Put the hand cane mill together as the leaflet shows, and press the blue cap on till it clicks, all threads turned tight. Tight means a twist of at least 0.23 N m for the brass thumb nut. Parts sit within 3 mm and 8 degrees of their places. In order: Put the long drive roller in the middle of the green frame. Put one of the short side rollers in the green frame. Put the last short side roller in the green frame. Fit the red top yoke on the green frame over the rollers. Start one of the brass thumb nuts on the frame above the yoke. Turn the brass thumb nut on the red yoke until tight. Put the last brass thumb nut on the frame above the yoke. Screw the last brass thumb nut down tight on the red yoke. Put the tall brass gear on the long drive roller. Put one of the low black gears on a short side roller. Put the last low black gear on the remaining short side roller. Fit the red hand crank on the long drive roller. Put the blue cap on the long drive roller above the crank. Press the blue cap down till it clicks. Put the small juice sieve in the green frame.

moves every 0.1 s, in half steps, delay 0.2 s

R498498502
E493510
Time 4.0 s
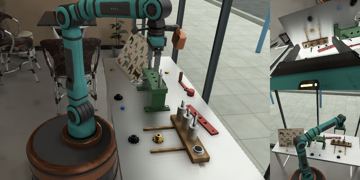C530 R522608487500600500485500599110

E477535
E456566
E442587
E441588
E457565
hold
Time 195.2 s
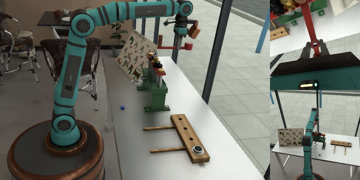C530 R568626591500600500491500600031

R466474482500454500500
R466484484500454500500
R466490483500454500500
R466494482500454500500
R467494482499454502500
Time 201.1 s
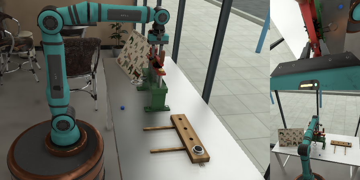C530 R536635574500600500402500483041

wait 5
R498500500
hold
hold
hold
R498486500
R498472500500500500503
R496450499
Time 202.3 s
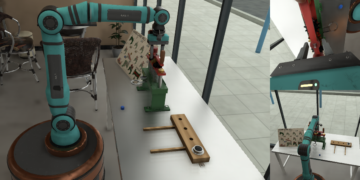C530 R536635574500600500402500483046

R496436499
R489432494
R478440486500496500500
R455460470500494500500
R437484456500490500500
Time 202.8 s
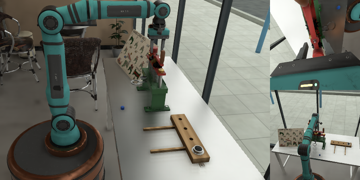C530 R536626574500600500402500483049

R428520451500490500500
R432554453500490500500
R437586459500490500500
R442604461500490500500
R442612460498490500500
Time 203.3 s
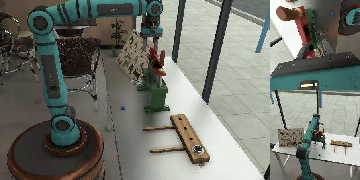C530 R524625566500600500403500476049

R442614461498492499500
R443616460498492499500
R443616462500492500500
R443616461500492500500
R441616462500492500500
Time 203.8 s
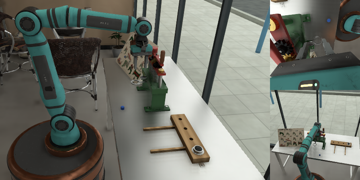C530 R513646558500600500404500470049

R442616461500490500500
R441614462500490500500
R446610463500490500500
R447604464500492500500
R456590471500494500500
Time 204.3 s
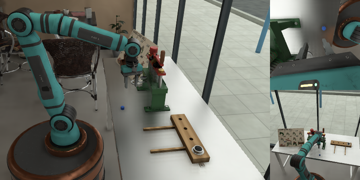C530 R500674549500600500407500463049

R463572475500496500500
R474550484498496499500
R481532487
hold
hold
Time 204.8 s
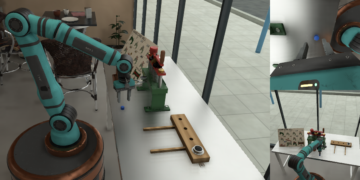C530 R492692543500600501409500459049

hold
R498498499
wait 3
R499508502
R498520504502500501500
R498536504
R499542502
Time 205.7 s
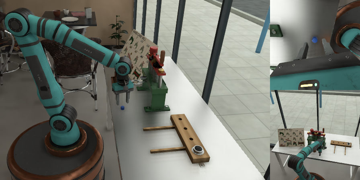C530 R490695542500600500409500459049

R499538502
R498528499
R498514499
hold
hold
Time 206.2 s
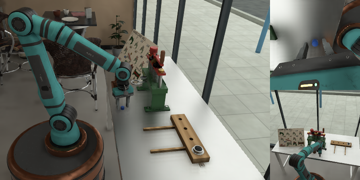C530 R490703543500600501409500459049

hold
R497498501500500500461
hold
hold
hold
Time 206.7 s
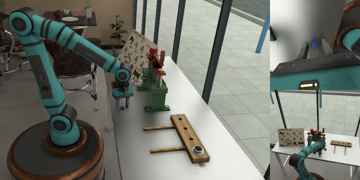C530 R490704543500600501409500459035

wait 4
R500486500
R500470500
R505442504
R513418510
R528398520
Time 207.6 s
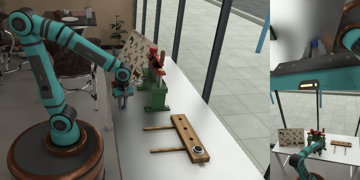C530 R490702543500600501409500459021

R544388529
R552386535
R555386538
R555386538
R556384541
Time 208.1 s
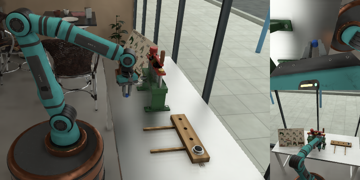C530 R497682547500600500409500458021

R557384539
R556384541
R555384538
R555384538
R555386538
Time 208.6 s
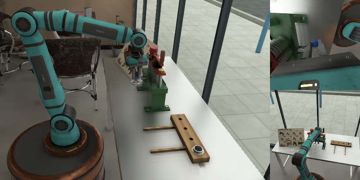C530 R509658555500600500409500459021

R557386539
R559388540
R561392541
R563408544
R563428544
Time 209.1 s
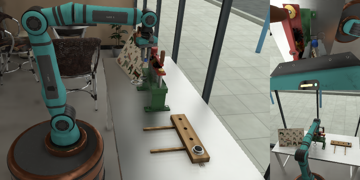C530 R521633564500600500409500459021

R557454539
R547478532
R530510520
R515532511
R505540504
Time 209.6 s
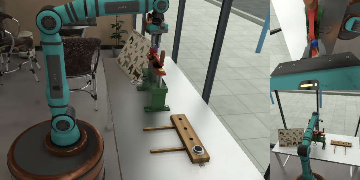C530 R534619572500600500409500459021

R499532502
hold
R498506499
R498500499
hold
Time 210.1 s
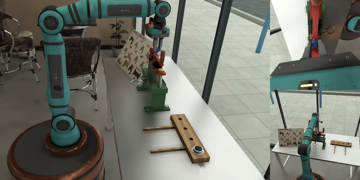C530 R536626574500600500409500459021

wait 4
R497500501498500499500
R497502501
R497506501
R498508499
R498510499
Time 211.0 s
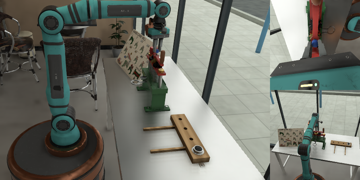C530 R536626574500600500409500459021

R498510499
R498510499
R498510499
R498510499
hold
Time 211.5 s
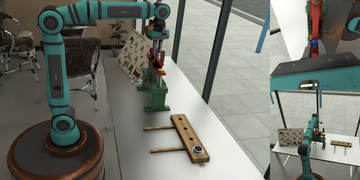C530 R536629574500600500409500459021

R498502499
hold
hold
R498498499500500500510
R498498499500500500509
hold
